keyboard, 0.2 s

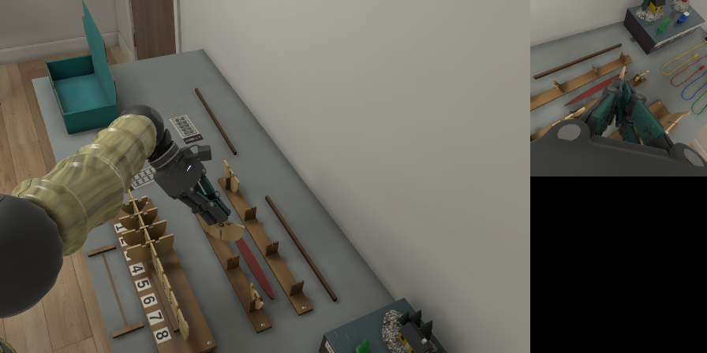R -42 763 676, 63 75 -22, -33 0 -94, 3. Camera 948, 5 69 72, 100 -8 0

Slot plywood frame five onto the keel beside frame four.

> a23 s9 q8 x3
